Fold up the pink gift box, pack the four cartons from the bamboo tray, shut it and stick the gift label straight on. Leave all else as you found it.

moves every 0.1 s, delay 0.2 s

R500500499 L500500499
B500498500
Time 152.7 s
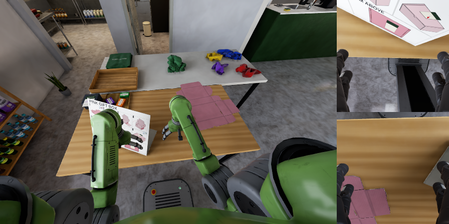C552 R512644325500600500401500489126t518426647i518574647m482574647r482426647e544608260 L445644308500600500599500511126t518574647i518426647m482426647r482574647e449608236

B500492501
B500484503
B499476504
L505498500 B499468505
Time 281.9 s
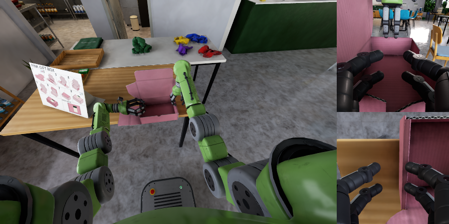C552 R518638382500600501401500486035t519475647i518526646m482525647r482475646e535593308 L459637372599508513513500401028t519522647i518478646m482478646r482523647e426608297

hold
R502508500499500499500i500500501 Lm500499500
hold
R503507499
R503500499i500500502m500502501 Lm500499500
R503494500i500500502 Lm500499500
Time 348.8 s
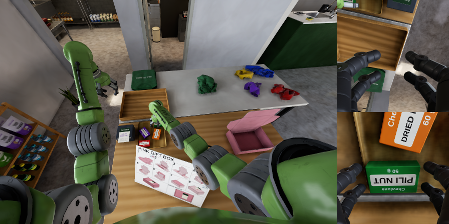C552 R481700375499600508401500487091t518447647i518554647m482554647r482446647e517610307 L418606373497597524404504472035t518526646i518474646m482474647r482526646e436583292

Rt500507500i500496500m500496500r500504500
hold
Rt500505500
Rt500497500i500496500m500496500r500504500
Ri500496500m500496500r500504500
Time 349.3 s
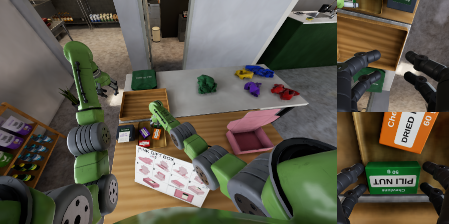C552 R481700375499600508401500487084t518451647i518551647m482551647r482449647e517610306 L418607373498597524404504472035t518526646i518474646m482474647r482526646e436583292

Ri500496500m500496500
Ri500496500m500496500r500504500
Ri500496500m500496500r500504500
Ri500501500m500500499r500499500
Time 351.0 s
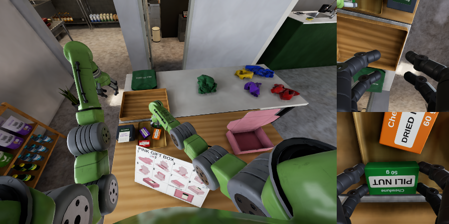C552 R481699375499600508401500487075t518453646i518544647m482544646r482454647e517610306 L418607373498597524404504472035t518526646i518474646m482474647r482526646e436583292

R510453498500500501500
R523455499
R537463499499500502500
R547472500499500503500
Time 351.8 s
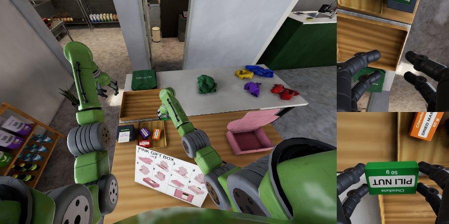C552 R500671375495599509401496487075t518453646i518544647m482544646r482454647e530611297 L418607373498597524404505472035t518526646i518474646m482474647r482526646e436583292

R554481499499500502500
R553481499499500502500
R553481499499500503500
R553481498499500503500
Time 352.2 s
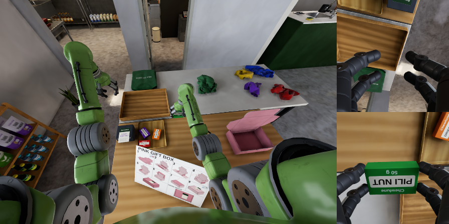C552 R522663375490599508401491488075t518453646i518544647m482544646r482454647e541610294 L418607373498597524404504472035t518526646i518474646m482474647r482526646e436583292

R553481496499500502500
R552481494500500502500
R551481490
R550482486499500501500
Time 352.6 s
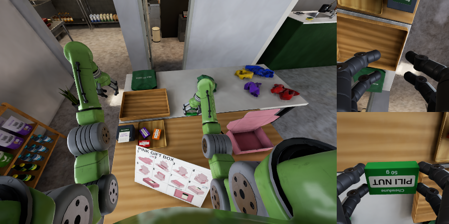C552 R545655374485599507402486488075t518453646i518544647m482544646r482454647e549607293 L418607373498597524404504472035t518526646i518474646m482474647r482526646e436583292

R549483482
R548483479
R547483475499501500500
R545484472
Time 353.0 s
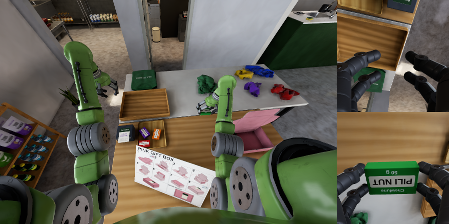C552 R566648368483598507402484488075t518453646i518544647m482544646r482454647e557603291 L418607373497597524404504472035t518526646i518474646m482474647r482526646e436583292

R544485470499500499500
R543484469
R543484469499500498500
R542485469
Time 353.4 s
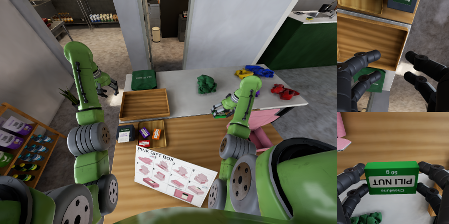C552 R586641357483598506402484489075t518453646i518544647m482544646r482454647e563599286 L418607373497597524404504472035t518526646i518474646m482474647r482526646e436583292

R542486469498500499500
R544487469499500499500
R545495473500500498500
R546508479501500497500
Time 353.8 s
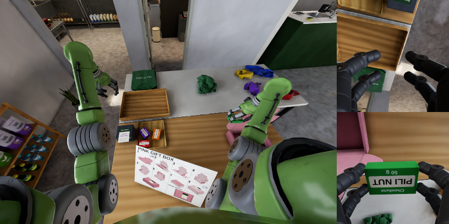C552 R604635344484599505402485489075t518453646i518544647m482544646r482454647e569594282 L418607373497597524404504472035t518526646i518474646m482474647r482526646e436583293

R542523488503500497500
R537535498504501496500
R532542504505501495500e512528503
R529544507505500495500
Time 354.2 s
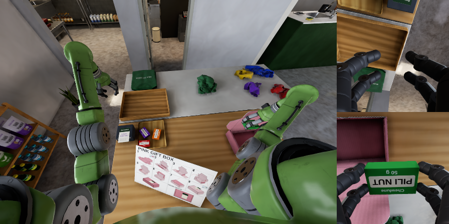C552 R624638335486599507401487488075t518453646i518544647m482544646r482454647e577597281 L418607373497597524404504472035t518526646i518474646m482474647r482526646e436583293

R528545508506500495500
R528544508506501496500
R527543507506501496500
R525539507505501495500
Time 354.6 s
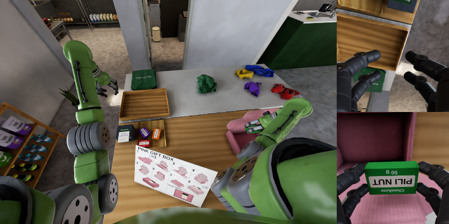C552 R637656337491599514401493488075t518453646i518544647m482544646r482454647e583607281 L418606373497597524404504472035t518526646i518474646m482474647r482526646e436583292

R520533506504500496500
R515525505504500497500
R509515503503501497500
R502506501
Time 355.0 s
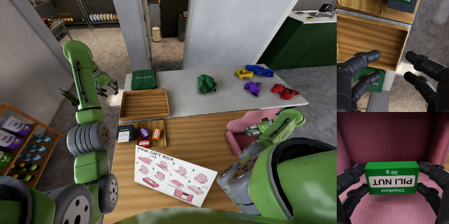C552 R648673340495598520401497488075t518453646i518544647m482544646r482454647e588613283 L418606373497597524404504472035t518526646i518474646m482474647r482526646e435583293

hold
R498499500
hold
R499507500497500499500
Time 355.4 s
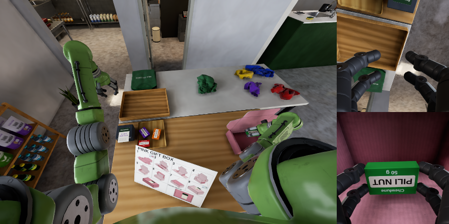C552 R651678341497598522401500489075t518453646i518544647m482544646r482454647e589614283 L418606373497597524404504472035t518526646i518474646m482474647r482526646e435583292

R499522501491500499500
R498532501489500499500
R499533500492500498500
R499529499
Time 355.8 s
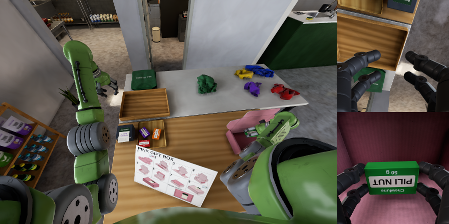C552 R651682342498599516401500489075t518453646i518544647m482544646r482454647e591614286 L418606373497597524404504472035t518526646i518474646m482474647r482526646e436583293

R499524498499500499500
R498518498
R499513498
R499508499
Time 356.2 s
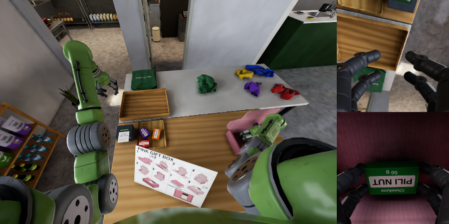C552 R651695341499600508401500489075t518453646i518544647m482544646r482454647e593614289 L418606373497597524404504472035t518526646i518474646m482474647r482526646e435583292

hold
hold
hold
hold
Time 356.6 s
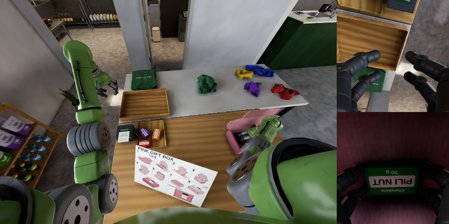C552 R651700341499600508401500489075t518453646i518544647m482544646r482454647e593614290 L418606373497597524404504472035t518526646i518474646m482474647r482526646e435583293

hold
hold
R498498499
hold
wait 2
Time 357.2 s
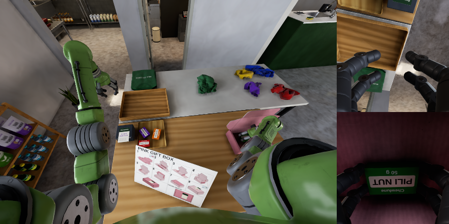C552 R651700341500600508401501489075t518453646i518544647m482544646r482454647e593614290 L418606373497597524404504472035t518526646i518474646m482474647r482526646e435583292

R498499498t500504500i500494500m500493500r500507500
Rt500499500i500500501m500500501r500500501
Ri500501500m500501500r500499500
Rt500498500i500501500m500501500r500498500
Rt500498500i500502500m500502500r500498500
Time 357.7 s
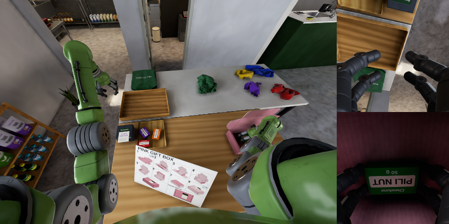C552 R650700341500600508401501489078t518452646i518545647m482546647r482452647e593614290 L418606373497597524404504472035t518526646i518474646m482474647r482526646e435583292

Rt500497500i500503500m500503500r500498500
Rt500493500i500509500m500509500r500492500
Rt500493500i500510500m500510500
hold
Rt500498500i500504499
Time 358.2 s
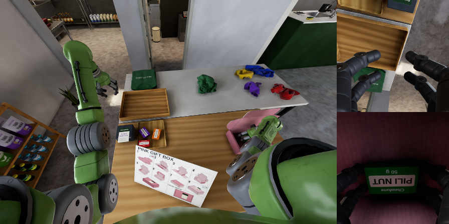C552 R650700341500600508401501489085t518448647i518549647m482549647r482449647e593614290 L418606373497597524404504472035t518526646i518474646m482474647r482526646e435583292

hold
hold
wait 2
R499492499
R499481499
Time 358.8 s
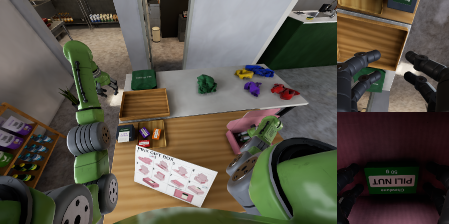C552 R650700341500600508401500489098t518443647i518557646m482557647r482443647e593614290 L418606373497597524404504472035t518526646i518474646m482474647r482526646e435583292

R499466499503500501500
R499454498507500501500
R495448497509500502500
R487447495507501503500
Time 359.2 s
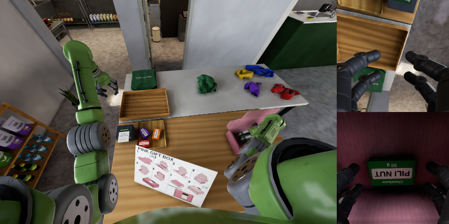C552 R650692341499599510401500489098t518443647i518557646m482557647r482443647e591614288 L418606373497597524404504472035t518526646i518474646m482474647r482526646e435583292

R479449494503501503500
R472452494498502503500
R469453495496502504500
R468454494495502504500
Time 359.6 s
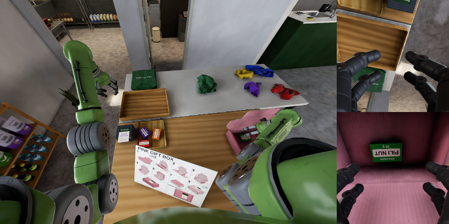C552 R646671340497598519400499490098t518443647i518557646m482557647r482443647e585614282 L418606373497597524404504472035t518526646i518474646m482474647r482526646e435583293

R468454493495503504500
R468454493495503504500
R466456496495503504500
R461461500494504504500
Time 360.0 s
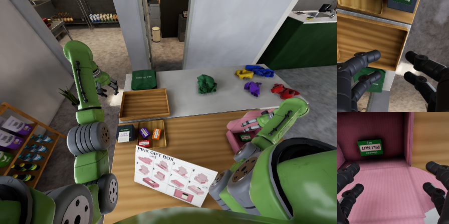C552 R632651338494599514400495495098t518443647i518557646m482557647r482443647e579607280 L418606373497597524404504472035t518526646i518474646m482474647r482526646e436583292

R455473507495506504500e484479502
R451488515496508504500e483492505
R450501522496509504500e484501507
R452509525497509504500e486506510 Le500499501
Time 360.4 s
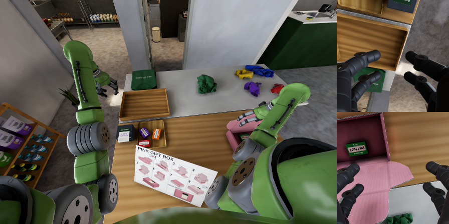C552 R616635339491599508400491502098t518443647i518557646m482557647r482443647e572596280 L418606373497597524404504472035t518526646i518474646m482474647r482526646e436583293

R453513526498509503500
R453514526498509503500
R453513524498509503500
R453513523499509502500
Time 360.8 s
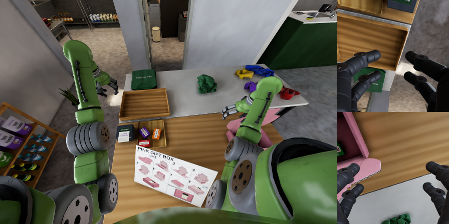C552 R596638349488599505402487516098t518443647i518557646m482557647r482443647e565598283 L418606373497597524404504472035t518526646i518474646m482474647r482526646e436582292

R452514521499509502500
R450514519499509502500
R449514515498508502500
R448514511498508501500
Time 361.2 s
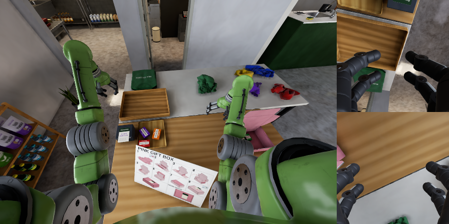C552 R576644360486599503406485529098t518443647i518557646m482557647r482443647e559599287 L418606373497597524404504472035t518526646i518474646m482474647r482526646e436582292

R448514506499508500500
R448514502499508500500
R447513498499508500500
R447513495499507500500
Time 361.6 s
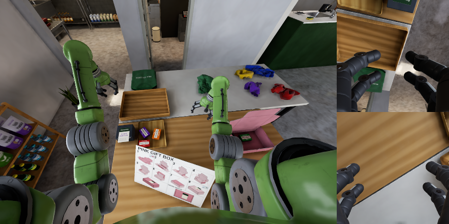C552 R553650366485599502410486541098t518443647i518557646m482557647r482443647e552601289 L418606373497597524404504472035t518526646i518474646m482474647r482526646e436582292

R447513493499506499500
R447514491499506499500
R448514491498507499500
R448514491498507499500
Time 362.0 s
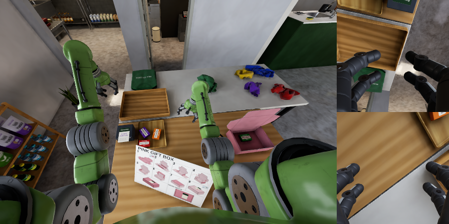C552 R531657365487599501415488551098t518443647i518557646m482557647r482443647e544603287 L418606373497597524404504472035t518526646i518474646m482474647r482526646e436582292

R448513491499506499500
R448513491499506499500
R448513491499507499500
R448513491498507499500
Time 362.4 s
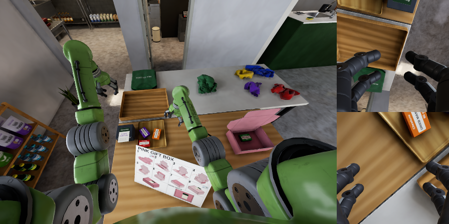C552 R508663362490599500420492560098t518443647i518557646m482557647r482443647e537604287 L418606373497597524404504472035t518526646i518474646m482474647r482526646e436582292

R448513491498506500500
R448513491499506500500
R449513491499506499500
R449513491499507499500
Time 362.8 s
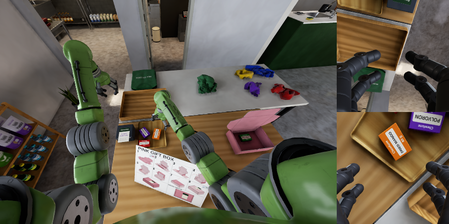C552 R485669359492600498426495568098t518443647i518557646m482557647r482443647e527603291 L418606373497597524404504472035t518526646i518474646m482474647r482526646e436582292

R450512492499506499500
R455511493499506500500
R463509494499505500500
R472507495499504500500
